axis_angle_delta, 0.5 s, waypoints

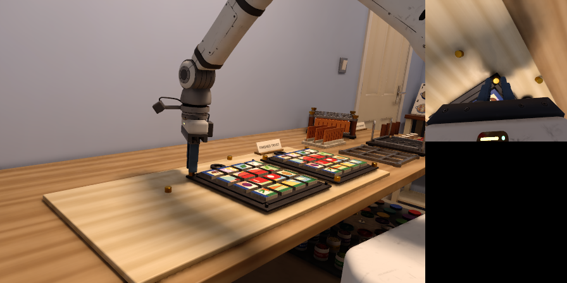R 664 63 49, 1 0 -100, 92 -38 1, 21. Base. Camera -15 506 292, 79 -58 -21, -58 -81 6

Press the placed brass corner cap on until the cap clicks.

position: 0.0 0.0 0.3; gripper: 0.0
